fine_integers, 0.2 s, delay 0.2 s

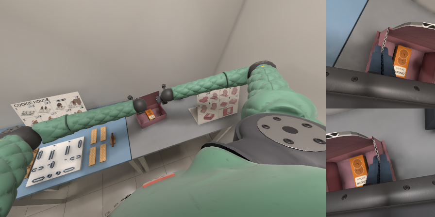R 688 -329 172, 59 -4 -80, -10 -99 -2, 2. L 689 -122 173, 59 2 -81, 6 -100 3, 2. Base. Head -29 50. Camera 131 -43 829, 55 -31 -77, -49 -87 0
68819,-32871,17214,29678,-1674,9818,202,68935,-12212,17320,29808,1073,9733,199,0,0,0,-5069,8743

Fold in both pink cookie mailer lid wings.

66135,-32851,14373,27925,-1219,14302,0,66246,-12105,14457,27843,534,14189,0,-3,1,-1,-5068,8740
